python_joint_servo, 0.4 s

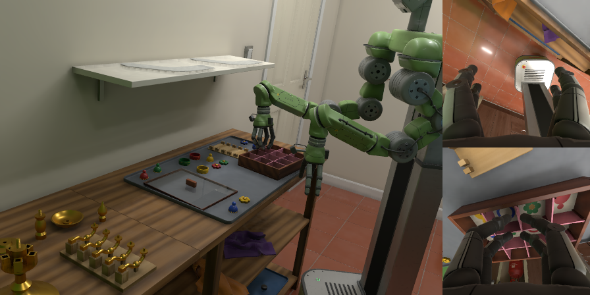R joints 2 -4 68 43 126 153 -104, 509 -171 78, -12 16 -98, -75 -66 -2, 13, tips 18 -15 146, 18 14 146, -18 14 146, -18 -14 146. L joints 4 -55 89 78 122 146 -153, 364 218 86, 0 0 -100, 0 -100 0, 126, tips 18 74 147, 18 -74 147, -18 -74 147, -18 74 147. Torso joints 708. Base. Camera 688 1586 657, 1 -95 -33, -99 -4 11
right.servo_j([0.031, -0.067, 1.194, 0.756, 2.194, 2.672, -1.819])
right.gripper.move(0.013)
right.move_thumb(0.018, -0.015, 0.146)
right.move_index(0.018, 0.014, 0.146)
right.move_middle(-0.018, 0.014, 0.146)
right.move_ring(-0.018, -0.014, 0.146)
left.servo_j([0.071, -0.961, 1.553, 1.359, 2.121, 2.546, -2.663])
left.gripper.move(0.126)
left.move_thumb(0.018, 0.074, 0.147)
left.move_index(0.018, -0.074, 0.147)
left.move_middle(-0.018, -0.074, 0.147)
left.move_ring(-0.018, 0.074, 0.147)
torso.move(0.708)
base.move(0.000, 0.000, 0.000)

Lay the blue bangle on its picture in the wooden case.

right.servo_j([0.311, 0.221, 1.044, 0.488, 2.271, 2.757, -1.899])
right.gripper.move(0.014)
left.servo_j([0.070, -0.963, 1.553, 1.360, 2.120, 2.547, -2.662])
